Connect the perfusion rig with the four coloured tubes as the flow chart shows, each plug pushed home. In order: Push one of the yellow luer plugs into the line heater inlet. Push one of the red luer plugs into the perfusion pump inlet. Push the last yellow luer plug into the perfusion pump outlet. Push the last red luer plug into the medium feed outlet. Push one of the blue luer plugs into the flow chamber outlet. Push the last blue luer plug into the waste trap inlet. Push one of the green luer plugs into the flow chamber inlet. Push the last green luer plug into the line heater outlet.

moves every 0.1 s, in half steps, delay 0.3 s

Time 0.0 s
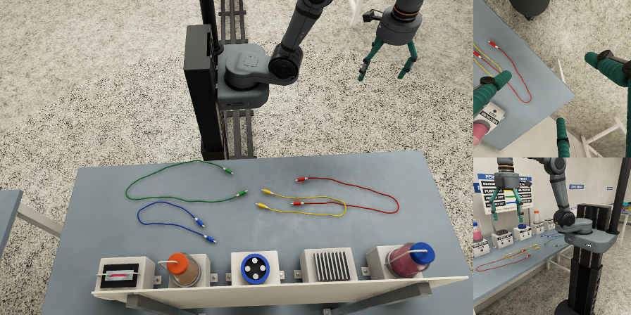C559 R609681436499600500497500600128e555619454

hold
B500500497
B500501488
B500503477
B500504465
B500505454
B500505445
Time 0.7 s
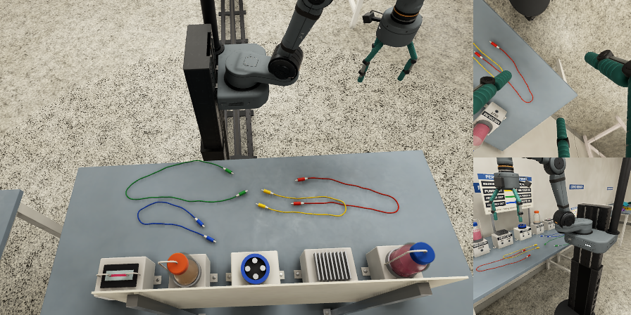C559 R608681434499600500499500600128e554619453

B499506437
B498507431
B499508426
B498508424
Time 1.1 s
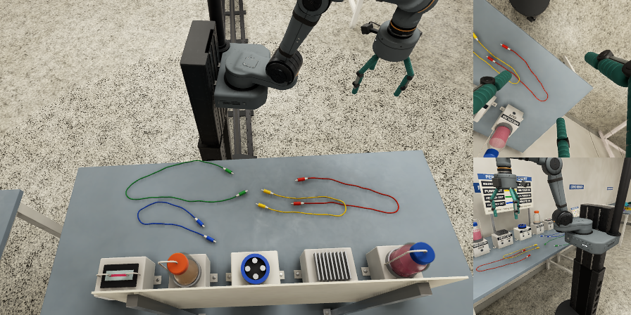C559 R603681421500600500511500599128e552619446

B497508423
B497508424
B497507426
B497506431
